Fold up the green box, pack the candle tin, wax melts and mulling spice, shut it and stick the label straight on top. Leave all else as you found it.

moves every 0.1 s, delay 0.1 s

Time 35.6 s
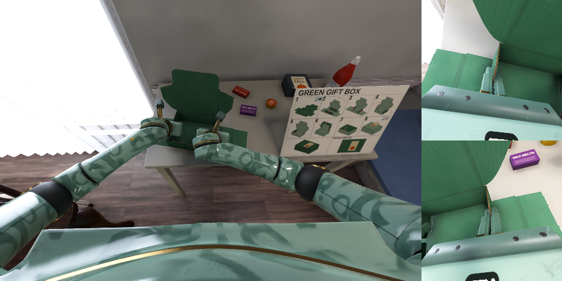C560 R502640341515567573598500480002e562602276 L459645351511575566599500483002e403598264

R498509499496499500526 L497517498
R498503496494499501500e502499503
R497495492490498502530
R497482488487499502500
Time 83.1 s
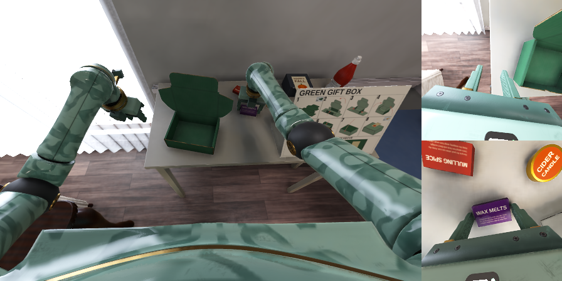C560 R539646373503599514598499479083e555583295 L431620339504597526598501481041e398594265

hold
R500500500500500500497
hold
R500499499500500500497
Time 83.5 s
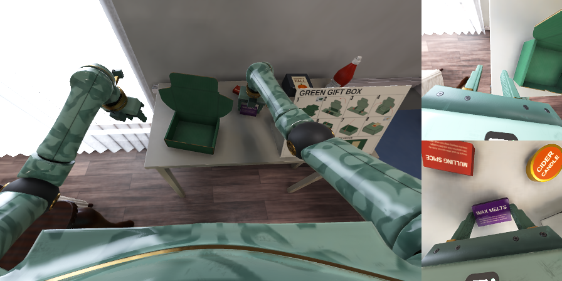C560 R539646373503599514598499479077e555583295 L431620339504597526598501481041e398594265

R500499499
R500499500500500500497
hold
hold
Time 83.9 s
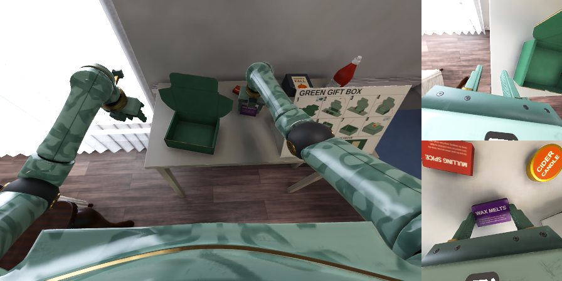C560 R539646373504599513598499479074e555582295 L431620339504597526598501481041e398594265

R500498499
R500492499
R500486500
R500483500
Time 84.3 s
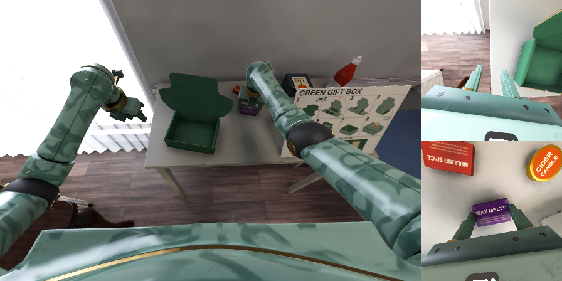C560 R539644372504599514598499479074e555583295 L431620339504597526598501481041e398594265

R500483499
R500489499
hold
hold
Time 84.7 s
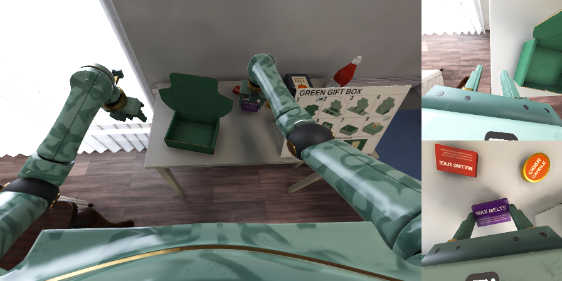C560 R539638372503599514598500479074e555583295 L431620339504597526598501481041e398594265

hold
Re506498501
R500499500e512496503
Re515494504
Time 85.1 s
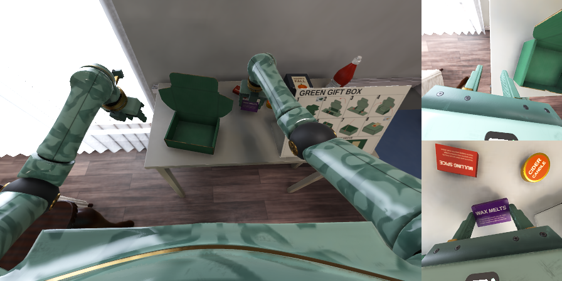C560 R539638373504599514598499479074e556583295 L431620339504597526598501481041e398594265

R500499500e515493504
Re514492504
Re513490504
Re513489505
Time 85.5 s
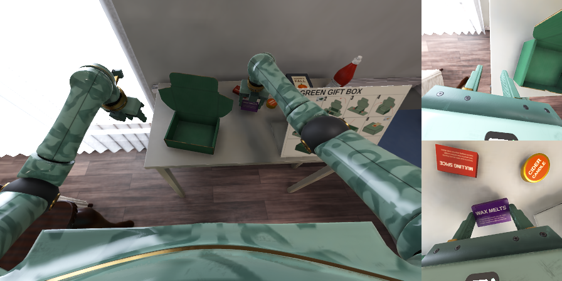C560 R539638373504599514598499479074e562580297 L431620339504597526598501481041e397594265

R501494499
R501485499e509494502
R498474496e512495500
R497465488e517499497
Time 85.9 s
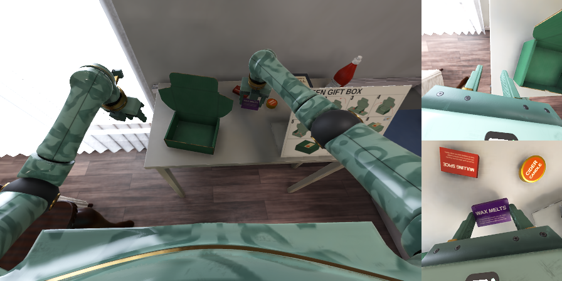C560 R539634372504599514598499479074e567576298 L431620339504597526598501481041e397594265

R494470474
R491484459500500500500
R489496450
R488500447
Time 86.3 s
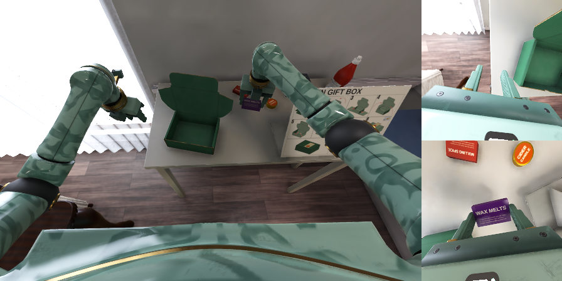C560 R536624359503599514598500479074e576580295 L431620339504597525598501481041e397594265

R486500448
R483500449499499500500
R475500454e506503494
R466500462
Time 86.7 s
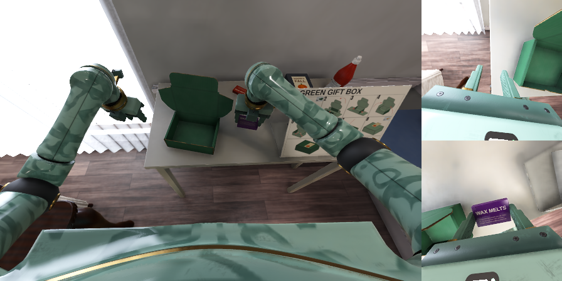C560 R529624336503599514598500480074e584586287 L431620339504597526598501481041e397594265

R457500474
R450500487
R447500498500499500500
R447499506e451499510
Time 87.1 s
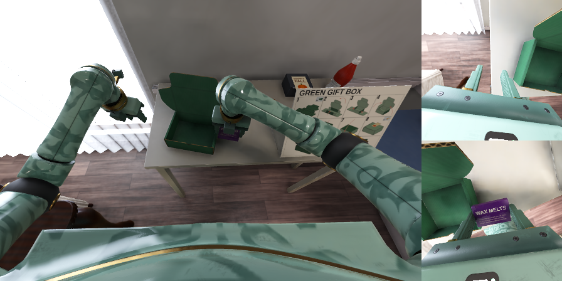C560 R510624327504599514598499480074e575586290 L431621339504597525598501481041e398594265

R447500509e448499506
R449503510
R459515508500499501500
R478532504e476510488
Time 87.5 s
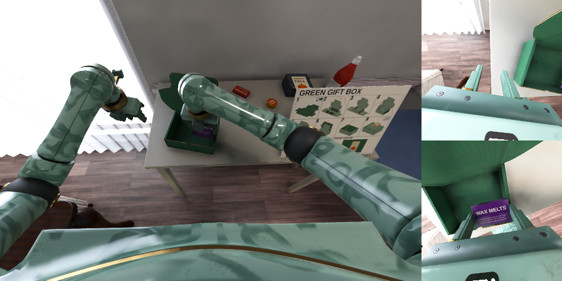C560 R487626330504599513598499481074e552585293 L431620339504597526598501481041e398594265

R492539501
R498533500
R500525501
R501519500
